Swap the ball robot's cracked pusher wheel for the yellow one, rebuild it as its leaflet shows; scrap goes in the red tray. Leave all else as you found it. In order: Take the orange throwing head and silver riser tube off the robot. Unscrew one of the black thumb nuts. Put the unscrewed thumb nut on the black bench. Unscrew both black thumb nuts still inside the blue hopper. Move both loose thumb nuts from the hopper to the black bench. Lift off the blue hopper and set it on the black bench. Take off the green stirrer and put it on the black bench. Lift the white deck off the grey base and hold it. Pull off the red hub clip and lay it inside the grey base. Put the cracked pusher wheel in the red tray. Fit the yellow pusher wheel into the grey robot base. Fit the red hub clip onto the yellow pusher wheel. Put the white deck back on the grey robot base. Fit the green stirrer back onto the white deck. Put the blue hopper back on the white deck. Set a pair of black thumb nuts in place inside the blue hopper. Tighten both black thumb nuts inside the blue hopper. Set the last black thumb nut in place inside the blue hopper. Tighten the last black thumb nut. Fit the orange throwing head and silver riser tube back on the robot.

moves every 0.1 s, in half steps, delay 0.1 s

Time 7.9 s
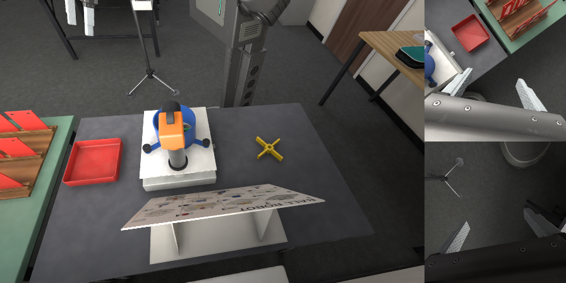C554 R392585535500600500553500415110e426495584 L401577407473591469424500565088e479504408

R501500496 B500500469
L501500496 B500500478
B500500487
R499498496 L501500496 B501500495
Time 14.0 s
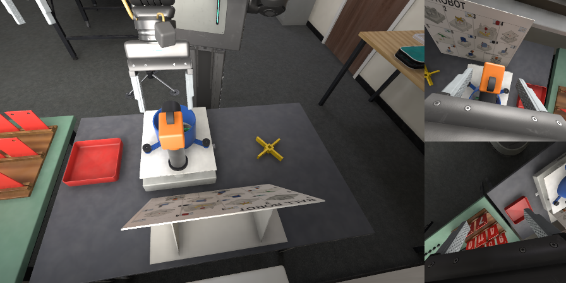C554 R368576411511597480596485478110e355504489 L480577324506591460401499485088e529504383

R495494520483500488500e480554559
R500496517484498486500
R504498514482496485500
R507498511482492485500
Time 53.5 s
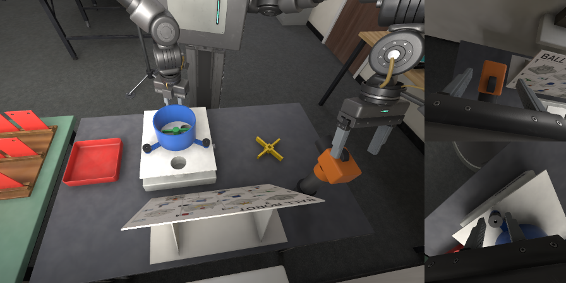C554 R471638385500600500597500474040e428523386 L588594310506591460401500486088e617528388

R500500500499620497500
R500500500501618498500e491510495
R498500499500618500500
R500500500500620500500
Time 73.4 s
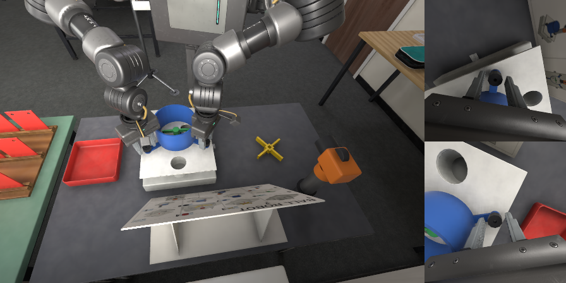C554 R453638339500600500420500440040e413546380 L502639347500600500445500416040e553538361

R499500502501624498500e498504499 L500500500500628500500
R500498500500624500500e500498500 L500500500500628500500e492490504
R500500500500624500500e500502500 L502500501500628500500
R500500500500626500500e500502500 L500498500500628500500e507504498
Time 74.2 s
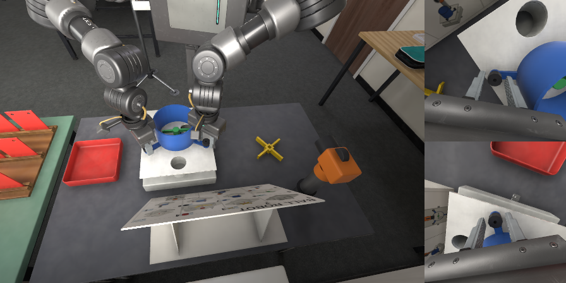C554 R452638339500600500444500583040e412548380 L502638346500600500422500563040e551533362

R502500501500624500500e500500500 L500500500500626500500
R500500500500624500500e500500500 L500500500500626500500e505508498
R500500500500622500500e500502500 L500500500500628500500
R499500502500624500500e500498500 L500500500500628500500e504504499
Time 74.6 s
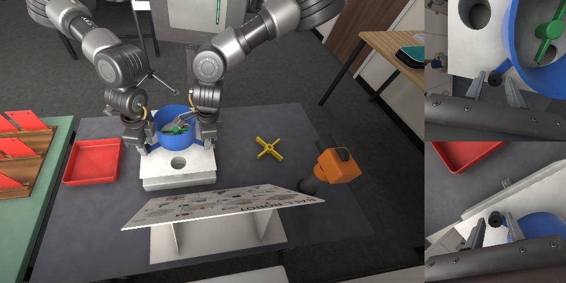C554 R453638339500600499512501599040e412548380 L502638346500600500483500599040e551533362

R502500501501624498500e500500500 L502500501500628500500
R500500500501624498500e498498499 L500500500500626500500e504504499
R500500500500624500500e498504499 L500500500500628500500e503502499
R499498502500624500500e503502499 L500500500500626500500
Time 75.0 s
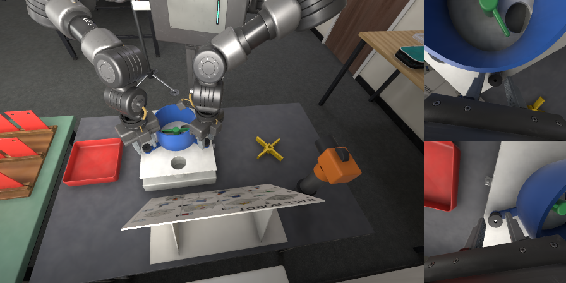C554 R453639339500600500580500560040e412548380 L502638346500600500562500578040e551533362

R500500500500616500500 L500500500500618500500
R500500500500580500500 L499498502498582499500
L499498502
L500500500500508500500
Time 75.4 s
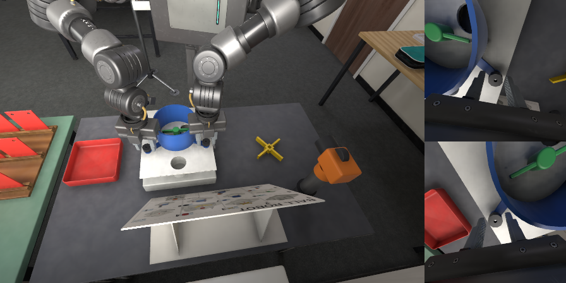C554 R452638339500600500599500489040e411550380 L502638346500600499599500514040e550532363

R500500500500500500500
hold
hold
R499500502500494500460 L499498502501494498460
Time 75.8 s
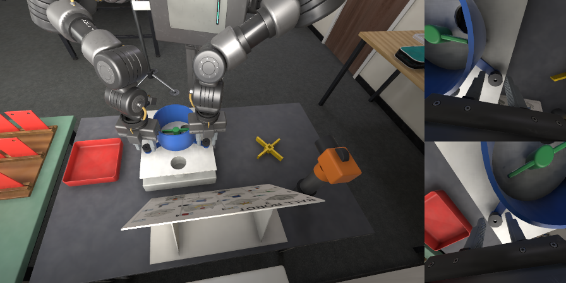C554 R453639339500600500599500489040e411550379 L502639346500600500599500512040e550532363

R499500504501482498500 L501498503501482498500
R499500502501446498500e501482503 L501500503501444498500
R497498501500408500500 L502500501500406500500
R497498501499382502500 L500500500500378500500
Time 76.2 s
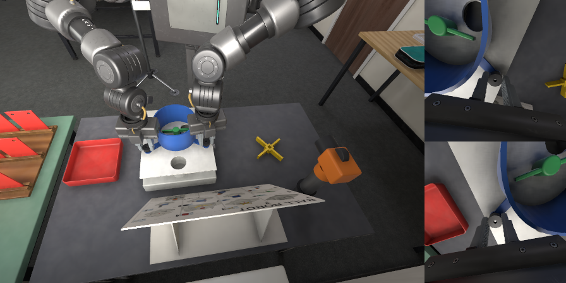C554 R453639339501600500600499510025e411549380 L502638346500600500594500534027e550532363

R497498501499374502500 L500500500500372500500
R497498501500374500500e513466505 L500500500500372500500
R497498501500376500500 L500500500500374500500
R497498501498376499500 L501500503498372499500
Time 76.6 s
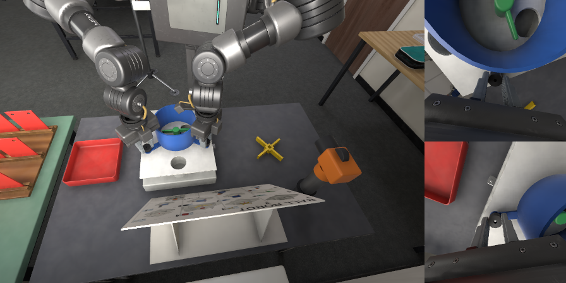C554 R453639339501600500562499579025e413544380 L502638346500600500539500592026e553537361

R497498501498374499500 L501500503498372499500
R497498501498376499500e509482503 L501500503498374499500e510520495
R497498501497376501500e504492501 L501500503500374500500
R497498501497376501500e502496501 L501500503500372500500
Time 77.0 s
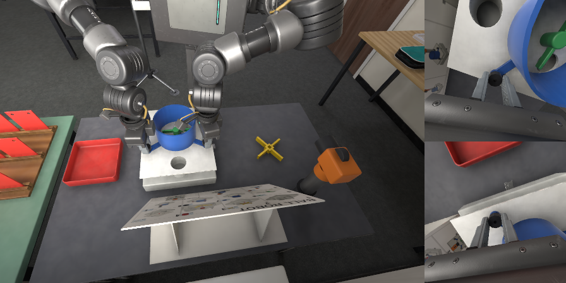C554 R453638339501600500485500599025e416539381 L502638346500600500458500591026e555542360

R497498501497376501500e500500500 L501500503498374499500
R499498502498374499500e496502499 L501500503498374499500e500504500
R499498502498376499500e496500501 L501500503500374500500
R497498501498374499500e497498501 L499500502501372498500e494494500
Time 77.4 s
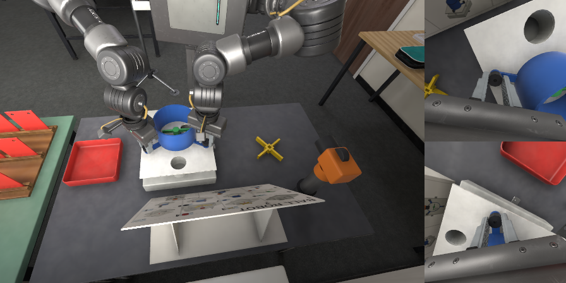C554 R453638339500600501418500557025e416539381 L502638346500600500405500531026e557545359

R497498501498376499500e497498501 L499500502501372498500e496498501
R497498501498374499500e496498501 L499500502501372498500
R497498501498374499500e496498501 L499500502501372498500e498500499
R497498501498376499500e496500501 L499500502501374498500e498500499
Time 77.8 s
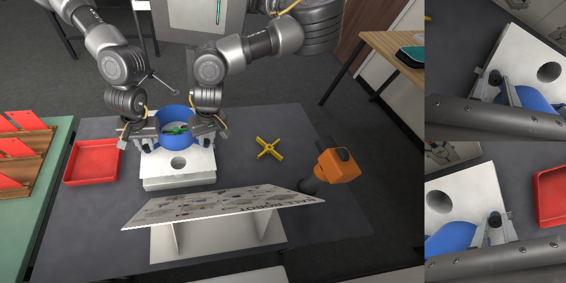C554 R453638339500600500402500479025e417539381 L502638346500600500413500450026e557545359

R497498501500376500500e496500501 L499500502501374498500e495492502
R497498501500374500500e496500501 L499500502501372498500e497498501
R497498501500376500500e497498501 L499500502501372498500
R497498501500376500500e497498501 L499500502500372500500e498500499
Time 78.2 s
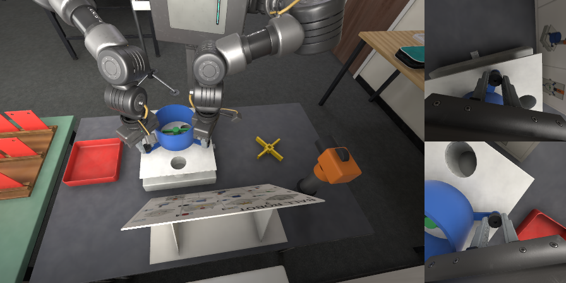C554 R453638339500600500448500415025e416539381 L502638346500600500478500402026e556545359

R497498501500374500500e497498501 L499500502500372500500
R497498501500376500500e497498501 L499500502500374500500e497494501
R497498501500374500500e499494502 L499500502500372500500e497498501
R497498501500376500500 L499500502500372500500
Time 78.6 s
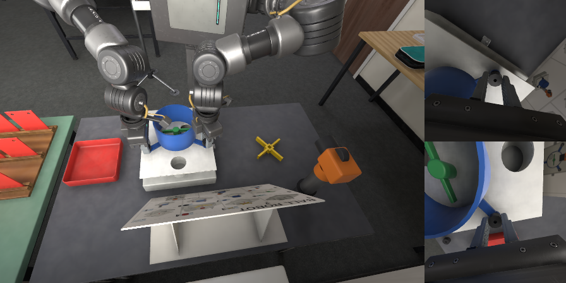C554 R453638339500600500526500403025e416539381 L502638346500600500557500418026e557545359

R497498501500384500500 L499500502500380500500
R497498501500422500500 L499500502500420500500
R497498501500462500500 L499500502500462500500
hold
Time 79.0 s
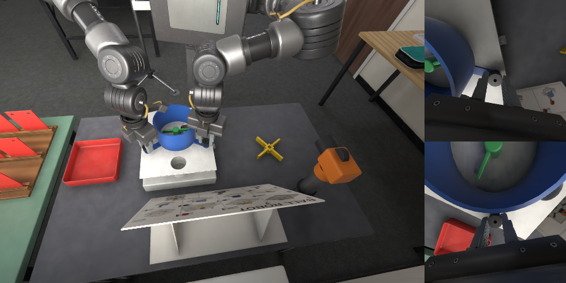C554 R453638339500600500579500438025e418536382 L502638346500600500595500470026e557547359

hold
hold
R497498501500506500515 L499500502500506500513
R497498501500518500500 L499500502500518500500
R497498501500556500500 L499500502500556500500e495484502
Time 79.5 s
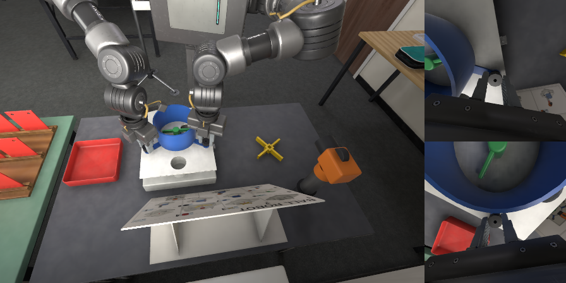C554 R453638339500600500579500439025e418535382 L502638346500600500596500471026e557547359

R500498500500594500500 L498498499500594500500
R500500500500620500500 L500498500500622500500
R500500500500626500500 L500500500500628500500e490474505
R500500500500624500500 L501500498500626500500
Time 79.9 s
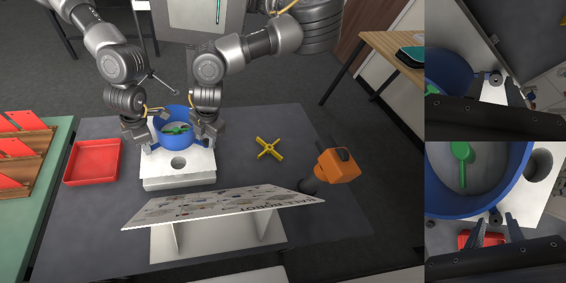C554 R452638339500600500539500408040e416539381 L502638347500600500569500428039e556544359

R500500500500626500500 L500500500500628500500
R500500500500626500500 L500498500500628500500e489474507
R500500500500626500500 L500500500500628500500
R499500502500624500500 L500498500500628500500
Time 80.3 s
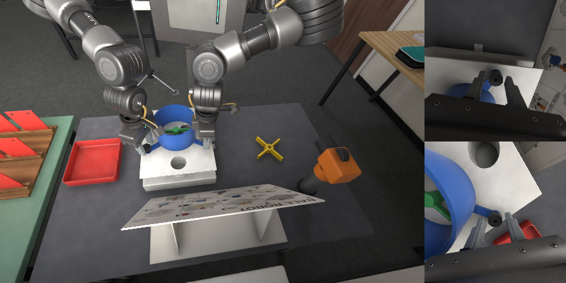C554 R452638339500600500460500408040e413544380 L502638347500600500493500400039e554540360

R499500502500624500500e496512499 L499500502500626500500e485474507
R500500500500626500500e503504499 L500498500500628500500
R500498500500626500500e504496499 L500500500500626500500e490484505
R502500501500626500500e504498499 L500500500500628500500
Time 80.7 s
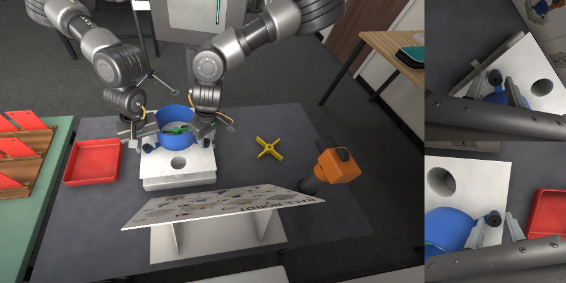C554 R452638339500600500406500466040e412548380 L502638347500600500422500438039e551534362

R502500501500626500500e502500501 L500500500500628500500e497496501
R500500500500624500500e502498501 L500500500500626500500e500500500
R500500500500624500500 L500498500500628500500e503504499
R500500500500624500500e500500500 L500500500500626500500e505504498
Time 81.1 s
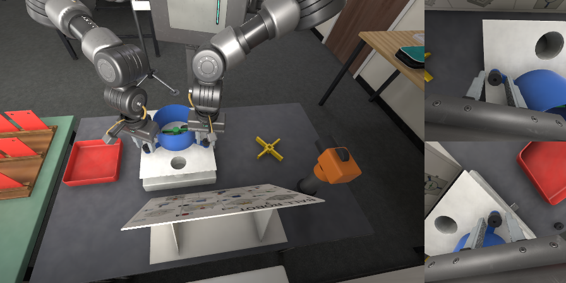C554 R452638339500600500411500546040e412548380 L502638347500600500401500516039e551533362

R500500500500626500500e500502500 L500500500500628500500
R500498500500626500500e502494501 L500500500500626500500e503502499
R499500502500626500500e500500500 L502500501500628500500
R499500502500626500500e500500500 L500498500500628500500e505506498
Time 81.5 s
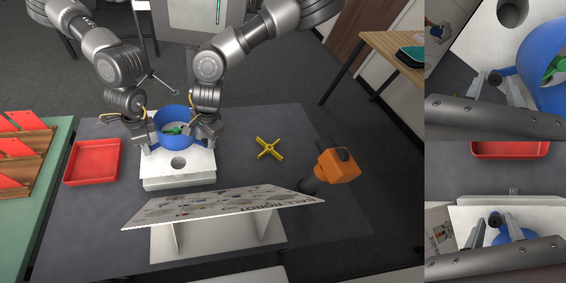C554 R452638339500600500472500596040e412548380 L502638346500600500445500583039e551533362

R500500500500626500500e504498499 L500500500501628498500
R500500500500624500500 L500500500500628500500e503504499
R500498500500624500500e500500500 L500500500500628500500e500498500
R499500502500626500500e498502499 L502500501502628501500e505506498
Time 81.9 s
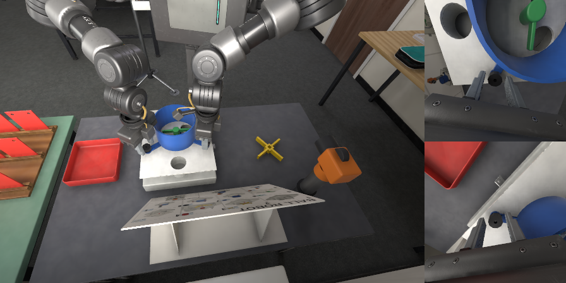C554 R452638339500600500551500586040e412548380 L502638346500600500525500597039e550533362

R500498500500626500500e502494501 L499500502501626498500e498500499
R502500501500624500500 L499500502500626500500
R500500500500618500500 L499500502500620500500
R500500500500580500500 L500498500500582500500
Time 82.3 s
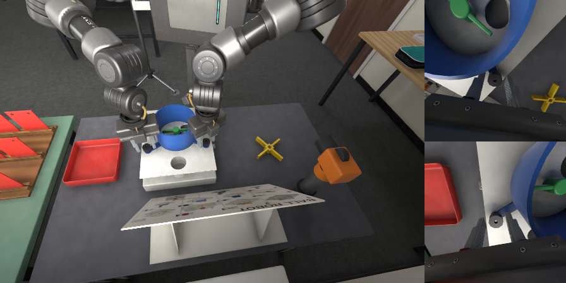C554 R452638339500600500598500521040e412548380 L502638347500600500588500547039e551533362

R497500501500538500500 L500498500500538500500
R500500500
hold
hold
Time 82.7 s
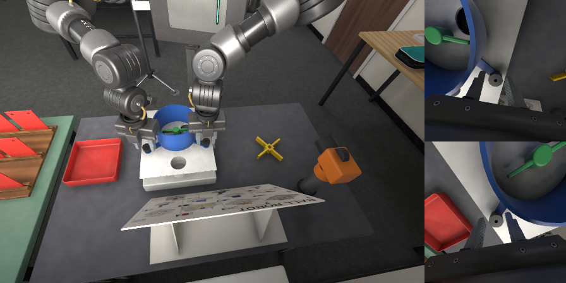C554 R452638339500600500599500485040e411551379 L502638347500600500599500512039e550531363

R500500500500494500460 L500502500501494498460
R502500501501482498500 L501504498501482498500
R502500501501444498500e501482503 L500502500500444500500
R500500500500406500500 L502500501500406500500
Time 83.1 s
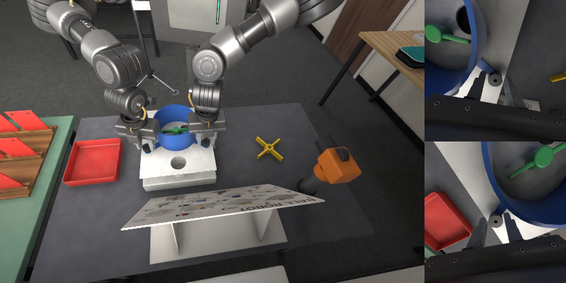C554 R453638339500600500599500490027e411551379 L502638346501600500599499517029e549532363

R500500500498382499500 L500500500500380500500
R500500500498374499500e509470503 L500500500500372500500
R500500500500376500500 L500500500500374500500
R500500500499374502500 L500500500500372500500
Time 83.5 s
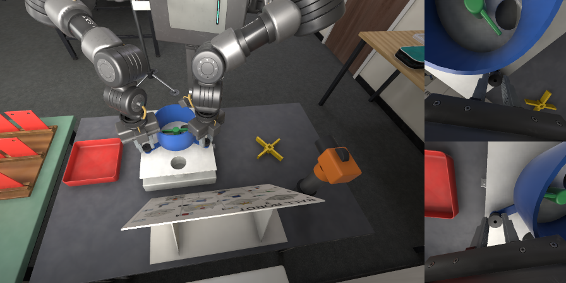C554 R453638339501600500584499554026e412546380 L502638346501600500566499576026e552536361

R500500500499376502500 L502500501498374499500e515520494
R500500500500376500500 L502500501498372499500
R500500500498374499500 L502500501498372499500
R500500500498374499500 L502500501500372500500
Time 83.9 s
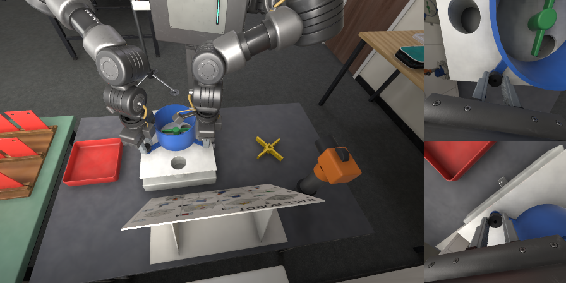C554 R453638339500600500518499598026e415541381 L502638346500600500489500599026e555541360

R499500502498376499500e504492501 L502500501500374500500
R499500502497376501500e498502499 L502500501498372499500e503514497
R499500502497376501500 L502500501499372497500e498502499
R499500502498376499500e498500499 L502500501499374497500e498500499
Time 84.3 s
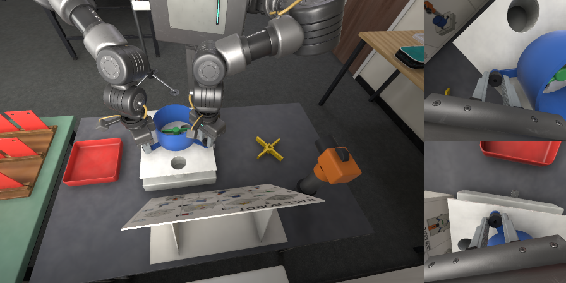C554 R453638339500600500440500580026e416538381 L502638346500600500419500558026e557545359

R499500502500374500500e496504501 L502500501501372498500e496498501
R499500502500376500500 L502500501501374498500e496498501
R499500502500376500500e497502501 L502500501501374498500e496500499
R499500502500376500500e494504500 L502500501499374497500e496496501
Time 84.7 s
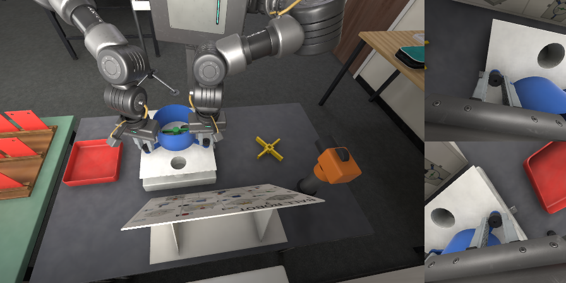C554 R453638339500600500401500511026e417538381 L502638346500600501402500479026e557545359

R499500502500376500500e494504500 L502500501499374497500
R499500502500374500500e498500499 L500500500501372498500e496498501
R499498502500374500500 L500500500501372498500e496496501
R499498502500376500500e500498500 L500500500500374500500
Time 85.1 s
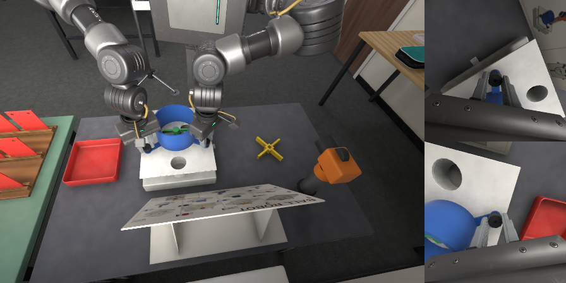C554 R453638339500600500424500435026e417538381 L502638346500600500449500414026e557545359

R499498502500374500500e498504499 L500500500500372500500e500500500
R499498502500374500500 L500500500500372500500
R499498502500376500500e502498501 L500500500500372500500e497496501
R499498502500376500500 L500500500500374500500e497494501
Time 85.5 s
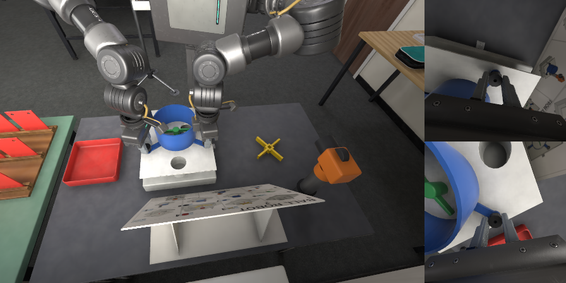C554 R453638339500600500495500400026e416538381 L502638346500600500530500405026e557545359

R499498502500376500500 L500500500498374499500
R499498502500384500500 L500500500498382499500
R500498500499422502500 L500500500500418500500
R500498500499464502500
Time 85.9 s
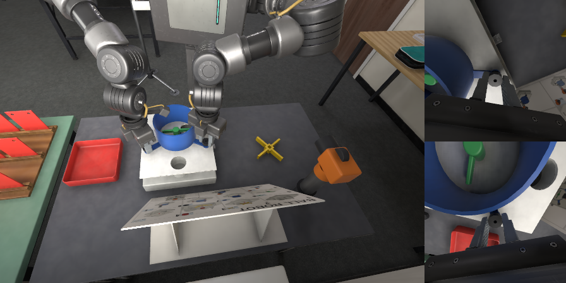C554 R453638339501600500568500427026e419535382 L502638346500600500590500456026e557546359

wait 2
R500498500500500500500
hold
R500498500500504500514 L500500500500502500514
R500498500500508500500 L500500500498508499500
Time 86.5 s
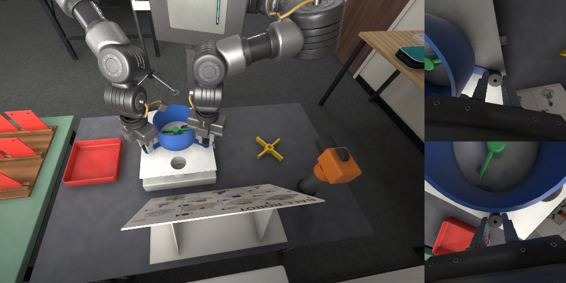C554 R453638339500600500579500439026e420534382 L502638346500600500596500471026e557547359

R500498500500534500500 L500500500499536497500
R499500502500574500500 L500500500501576498500e490480503
R499502502500608500500 L500500500500610500500
R497502501500622500500 L500498500500624500500
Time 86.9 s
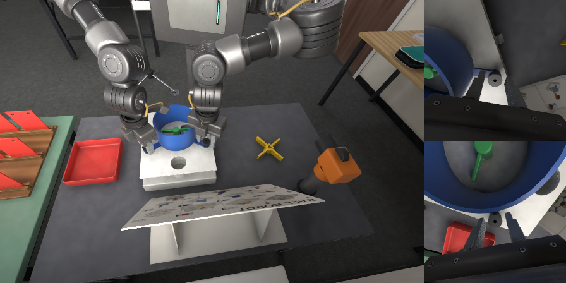C554 R453638339500600500564500423040e419535382 L502638346501600500587499451040e556546359

R500500500500624500500 L499498502500628500500e492474506
R502500501500624500500 L500500500501628498500
R500500500500624500500 L500500500503628499500
R500500500500624500500 L500500500502626501500e487474506
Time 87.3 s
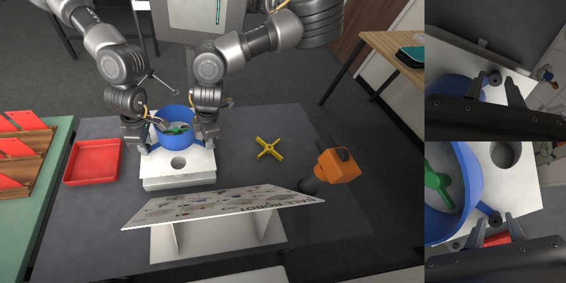C554 R453638339500600500489500401040e415541381 L502638346500600500523500403040e555541360

R500500500500624500500 L500498500502626501500
R500500500500624500500 L500498500500626500500
R499500502500622500500e494518498 L499500502500626500500
R500500500500624500500 L499500502500626500500
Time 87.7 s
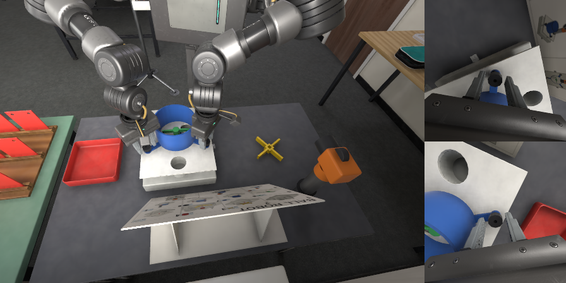C554 R453638339500600500420500440040e412546380 L502638346501600500444501417040e552537361

R500500500500624500500e502500501 L499500502500626500500e494488504
R500500500500624500500 L500498500500626500500
R500498500500622500500e504492499 L503500499500626500500e500500500
R502500501500624500500e504496499 L503500499500628500500
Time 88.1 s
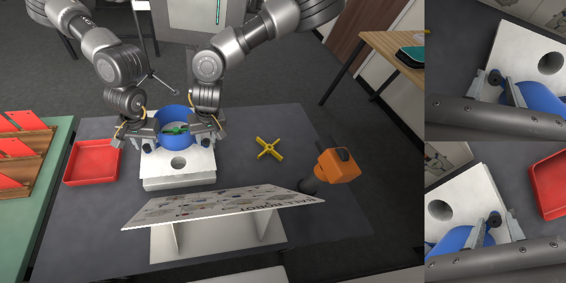C554 R452638339500600500401500516040e412548380 L502638346501600500401501485040e551534362

R500498500500624500500e504494499 L500500500502628501500e505506498
R502500501500624500500e504498499 L499500502502626501500
R500500500500624500500 L500500500500626500500e503502499
R500500500500624500500e500500500 L500500500500626500500e500500500
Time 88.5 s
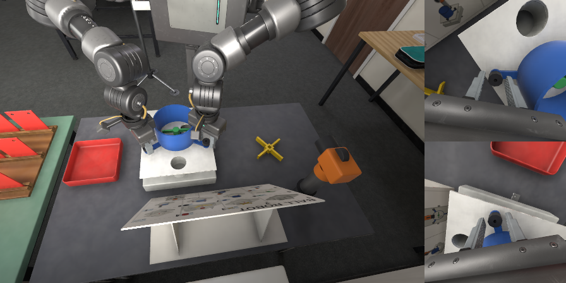C554 R453638339500600500444500583040e412547380 L502638346500600500422500563040e551534362

R499500502500622500500e498504499 L500500500500626500500e503504499
R500500500500622500500e502496501 L500500500500626500500e500504500
R500500500500624500500e497498501 L500498500500626500500
R500500500500626500500e500498500 L500498500500628500500e500500500
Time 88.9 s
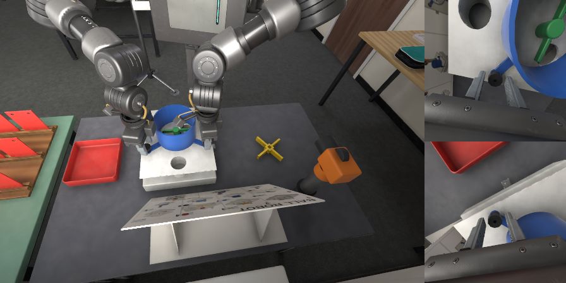C554 R453638339500600500521500598040e412548380 L502638346500600500494500600040e551534362

R499498502500626500500e497496501 L500498500501628498500
R500500500501624498500e500502500 L500500500501628498500e503508497
R500500500500624500500e500500500 L500500500502626501500
R500500500500626500500 L500500500502628501500
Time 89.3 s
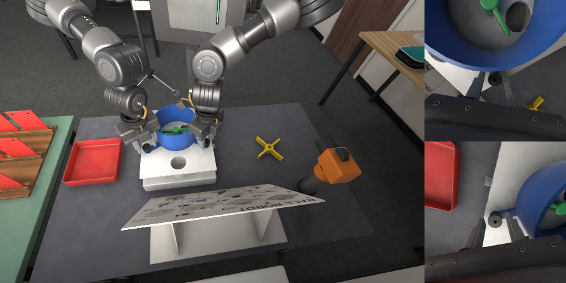C554 R453638339500600500585500552040e412547380 L502638346501600499569500572040e550533362

R502500501500600500500e498508499 L500500500500602500500
R500500500501556498500 L499500502500558500500
hold
R500498500500502500500
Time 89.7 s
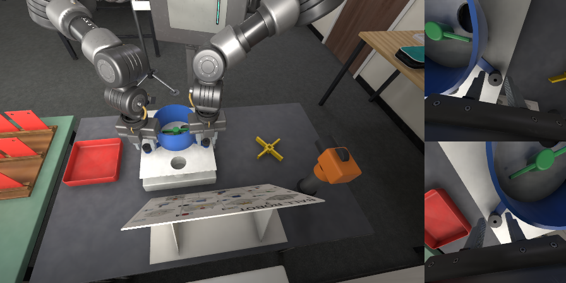C554 R453638339500600500599500490040e412549380 L502638346500600500599500514040e549531363

hold
R500500500500498500460 L502500501500498500460
R499500502500494500500 L500500500500494500500
R499500502499482502500 L500498500500482500500
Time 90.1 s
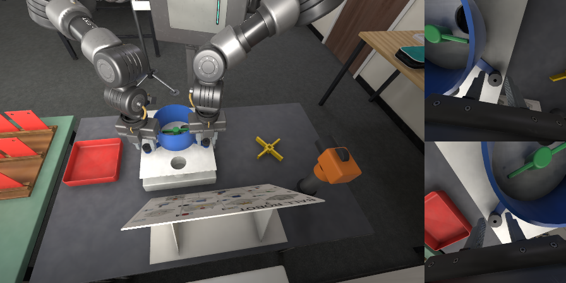C554 R453638339500600500599500489040e412549380 L502638346500600500599500513040e549531363

R499500502499446502500 L500498500500446500500
R500500500500408500500 L500498500500406500500
R500500500500384500500e512474502 L500498500500380500500
R500500500499376502500 L500498500498374499500
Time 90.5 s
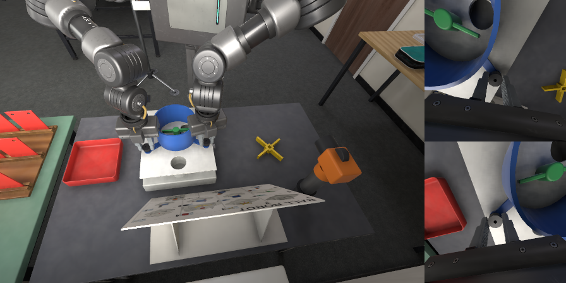C554 R453638339500600500598500520026e412547380 L502638346500600500590500543026e551533362

R500500500499374502500 L500498500500372500500
R500500500500376500500e518470504 L500498500500374500500
R500500500500374500500 L500498500500372500500
R499500502499374502500 L500498500500372500500
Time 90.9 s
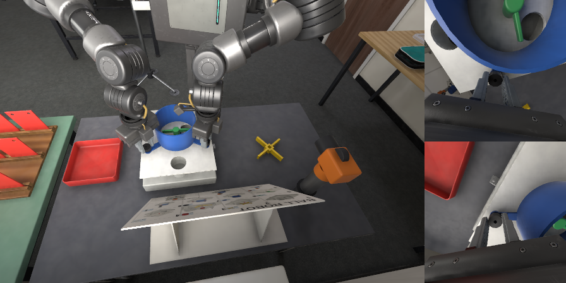C554 R452638339500600500553500585026e414542380 L502638346500600500529500596026e554538361

R499500502499376502500e510486501 L500498500500372500500
R499500502500374500500e504496499 L500498500498372499500
R501500503500376500500e501504498 L500498500498374499500
R501500503500376500500e503502499 L500498500498374499500e505512498
